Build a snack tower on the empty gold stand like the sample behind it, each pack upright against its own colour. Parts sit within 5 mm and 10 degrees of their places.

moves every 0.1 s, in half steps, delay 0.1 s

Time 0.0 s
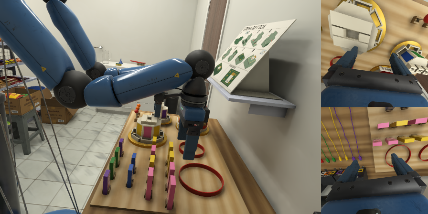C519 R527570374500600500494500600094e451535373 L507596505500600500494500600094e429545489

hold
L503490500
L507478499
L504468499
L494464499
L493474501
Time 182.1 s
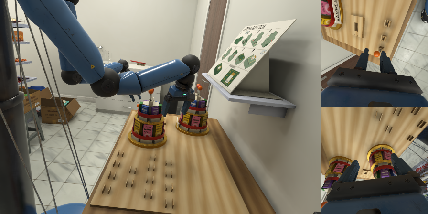C519 R524576455487596523412500452093e461537410 L473598560545589502411545504035e396554498

L497512515
hold
hold
hold
L500500500
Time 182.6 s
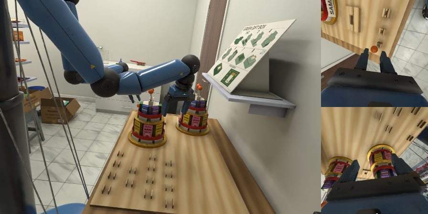C519 R524576455487596523412500452093e461537410 L472602565545589503411545504035e398554500

hold
hold
hold
L503508500
L510518503
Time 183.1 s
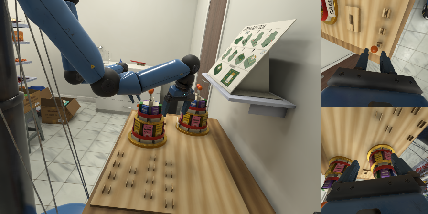C519 R524576455487596523412500452093e461537410 L473602565545589503411545504035e398554500

L517530502
L520538502500500500497
L516532500
L510522500
L504510499
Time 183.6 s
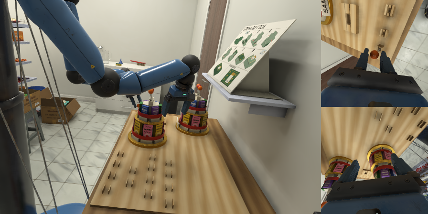C519 R524576455487596523412500452093e461537410 L477611565545589503410544504035e400554502

hold
L500498500500500500497
hold
L500500500500500500497
hold
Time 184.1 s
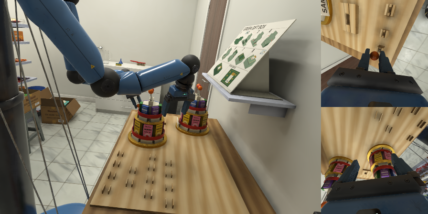C519 R524576455487596523412500452093e461537410 L477611565545589503411544504026e400554502

L500500500500500500497
hold
L500498500500500500497
hold
L500500500500500500497
L497498500
L497484500
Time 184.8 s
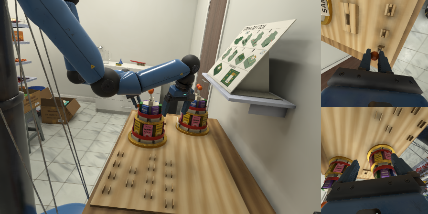C519 R524576455487596523412500452093e461537410 L477611565545589503410544504024e400554502

L500468500
L502448496
L504432486
L511424463
L518422439
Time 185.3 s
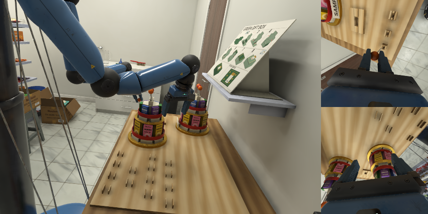C519 R524576455487596523412500452093e461537410 L478596561545589503410544504024e399554501

L525424426497500500500
L526428420
L526432418
L528434416
L529434415497502500500
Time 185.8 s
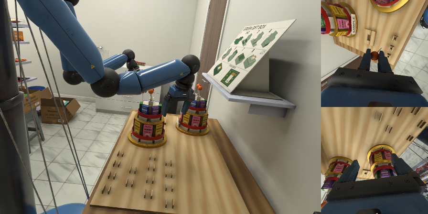C519 R524576455487596523412500452093e461537410 L485576539544590502410544503024e398554497

L528436416
L528436413497500500500
L528438413
L530440412
L530446409497502500500
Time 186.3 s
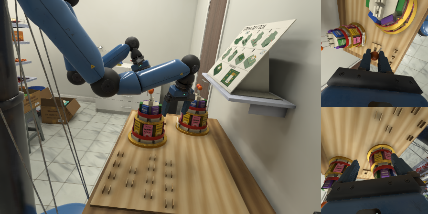C519 R524576455487596523412500452093e461537410 L493559515544590501410544503024e404554498

L528462406
L526478410
L519492431
L511502456
L503504482
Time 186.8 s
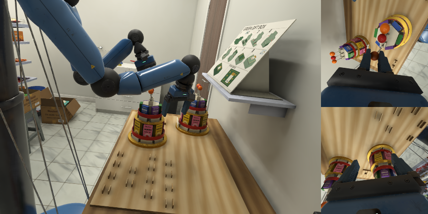C519 R524576454487596523412500452093e461537410 L499554495544590500410544503024e411553495

L499502496
hold
hold
hold
hold
L500510500
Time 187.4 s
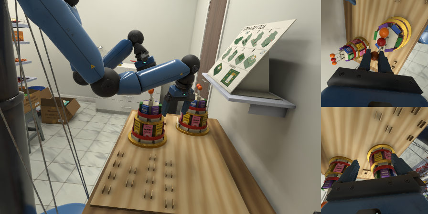C519 R524576455487596523412500452093e461537410 L498554494544590499410544503024e411553495

L501520502
L500526503
L498526501
L499524498
L500518500
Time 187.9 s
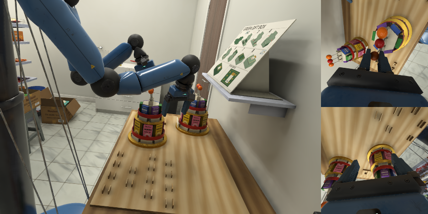C519 R524576455487596523412500452093e461537410 L499560495544590499410544503024e407553495

L500510500
hold
hold
L500502500498500501514
hold
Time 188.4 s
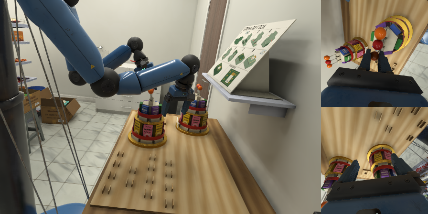C519 R524576455487596523412500452093e461537410 L499562495545589499411545503024e406553495

hold
hold
hold
hold
L496494501500500500540
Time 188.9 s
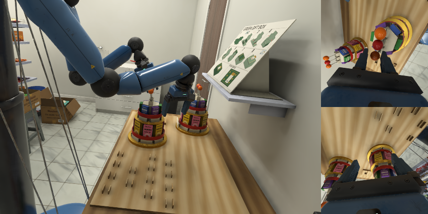C519 R524576455487596523412500452093e461537410 L499562495544590499410544503038e406553495

L490482500500500500540
L483468501500500500540
L476454502500500500528
L467454513
L459466532
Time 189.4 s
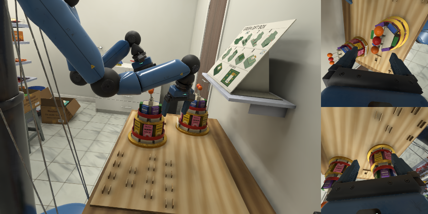C519 R524576455487596523412500452093e461537410 L494554495545590499411545503094e407553495

L454484555
L451500573
L451510583
L451514586
L452514582
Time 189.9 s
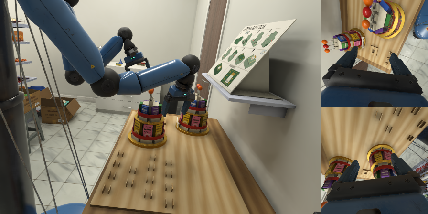C519 R524575455487596523412500452093e461537410 L480553516545589498411545503094e398554496

L453512576
L460510562
L471506541
L485502522
hold
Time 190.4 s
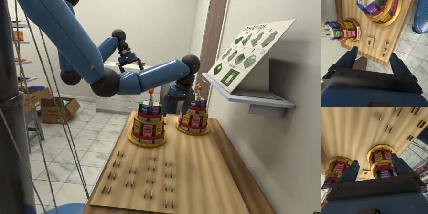C519 R524576455487596523412500452093e461537410 L471555530545589499411545503094e395554496

hold
hold
L500500500502500499500
hold
hold
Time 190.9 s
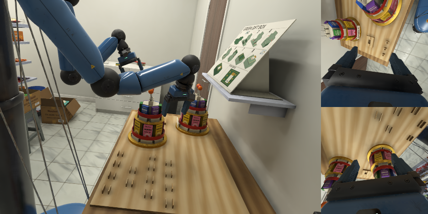C519 R524576455487596523412500452093e461537410 L471555530545589500411545503094e395554496

hold
hold
hold
hold
hold
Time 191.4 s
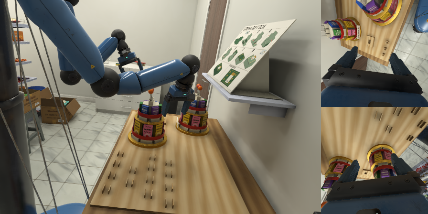C519 R524576455487596523412500452093e461537410 L471555530545589500411545503094e395554496

hold
hold
hold
hold
hold
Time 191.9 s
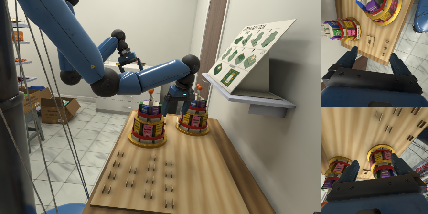C519 R524576455487596523412500452093e461537410 L471555530545589500411545503094e395554496

done
